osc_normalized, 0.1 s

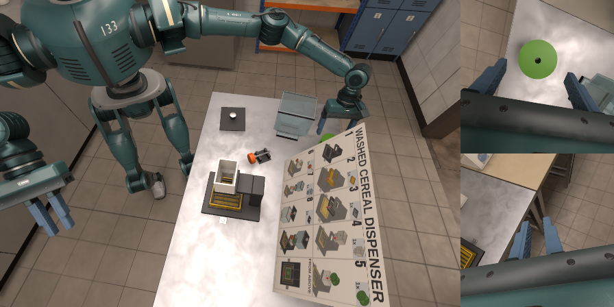R 530 -139 258, 74 7 -67, 9 -100 0, 20. L 445 662 76, 23 -11 -97, -43 -90 0, 90. Base. Camera 746 146 708, -48 19 -86, 36 93 0

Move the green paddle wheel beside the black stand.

[0.000, 0.000, 0.000, 0.000, 0.000, 0.000, 0.64, 0.008, -0.003, -0.032, 0.000, 0.000, 0.000, -0.63, 0.000, 0.000, 0.000]
